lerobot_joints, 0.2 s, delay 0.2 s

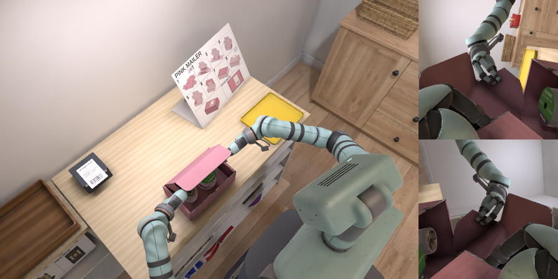R joints 29 46 -24 113 103 -50 -57, 472 -93 161, 54 45 -72, -13 88 45, 0, tips 10 29 103, 18 40 105, 4 43 102. L joints 24 35 -12 111 105 -67 -57, 474 111 160, 53 -45 -72, 14 88 -45, 0, tips 12 -29 103, 18 -40 105, 4 -42 101. Torso joints 273. Base. Camera 102 321 1131, 39 -37 -84, -71 -71 -2
{"right_j1.pos": 28.6, "right_j2.pos": 45.5, "right_j3.pos": -24.5, "right_j4.pos": 112.9, "right_j5.pos": 103.2, "right_j6.pos": -49.8, "right_j7.pos": -57.3, "right_grip.pos": 0, "right_thumb_x.pos": 9.6, "right_thumb_y.pos": 28.7, "right_thumb_z.pos": 103.1, "right_index_x.pos": 17.8, "right_index_y.pos": 39.9, "right_index_z.pos": 104.6, "right_middle_x.pos": 3.7, "right_middle_y.pos": 42.5, "right_middle_z.pos": 101.6, "left_j1.pos": 23.6, "left_j2.pos": 35.1, "left_j3.pos": -11.7, "left_j4.pos": 111.1, "left_j5.pos": 105.4, "left_j6.pos": -67.0, "left_j7.pos": -56.5, "left_grip.pos": 0, "left_thumb_x.pos": 12.1, "left_thumb_y.pos": -29.2, "left_thumb_z.pos": 103.0, "left_index_x.pos": 18.0, "left_index_y.pos": -40.5, "left_index_z.pos": 104.7, "left_middle_x.pos": 4.0, "left_middle_y.pos": -42.1, "left_middle_z.pos": 101.1, "t1.pos": 273.0, "forward.pos": 0.0, "left.pos": 0.0, "turn_left.pos": 0.0}

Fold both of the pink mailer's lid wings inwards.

{"right_j1.pos": 18.7, "right_j2.pos": 40.3, "right_j3.pos": -22.1, "right_j4.pos": 113.9, "right_j5.pos": 102.5, "right_j6.pos": -46.6, "right_j7.pos": -77.1, "right_grip.pos": 0, "right_thumb_x.pos": 19.0, "right_thumb_y.pos": 55.1, "right_thumb_z.pos": 91.9, "right_index_x.pos": 14.8, "right_index_y.pos": 19.9, "right_index_z.pos": 93.6, "right_middle_x.pos": 3.6, "right_middle_y.pos": 41.8, "right_middle_z.pos": 100.7, "left_j1.pos": 14.3, "left_j2.pos": 29.6, "left_j3.pos": -9.4, "left_j4.pos": 112.5, "left_j5.pos": 104.6, "left_j6.pos": -64.5, "left_j7.pos": -75.4, "left_grip.pos": 0, "left_thumb_x.pos": 19.6, "left_thumb_y.pos": -53.5, "left_thumb_z.pos": 92.8, "left_index_x.pos": 15.0, "left_index_y.pos": -19.4, "left_index_z.pos": 92.6, "left_middle_x.pos": 4.0, "left_middle_y.pos": -41.5, "left_middle_z.pos": 100.7, "t1.pos": 272.8, "forward.pos": 0.0, "left.pos": -0.1, "turn_left.pos": 0.0}
